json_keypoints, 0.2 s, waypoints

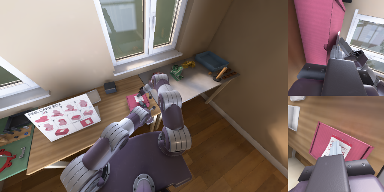R 583 -163 878, 24 56 -79, 57 -74 -36, 0. L 498 -164 878, 96 0 -26, 26 0 96, 0. Base. Camera 10 -26 1678, 56 -19 -81, -33 -94 0
{"right": {"points": [555.0, -230.1, 972.9, 577.8, -155.6, 881.1, 589.1, -170.4, 874.0]}, "left": {"points": [382.3, -163.5, 910.1, 500.7, -163.6, 888.2, 495.4, -163.6, 868.7]}, "base": [0.0, 0.0, 0.000]}

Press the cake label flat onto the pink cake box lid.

{"right": {"points": [554.9, -229.8, 967.9, 577.5, -155.6, 875.8, 589.0, -170.9, 868.6]}, "left": {"points": [381.7, -163.6, 910.0, 500.1, -163.5, 887.8, 494.7, -163.4, 868.3]}, "base": [-0.1, 0.1, 0.000]}
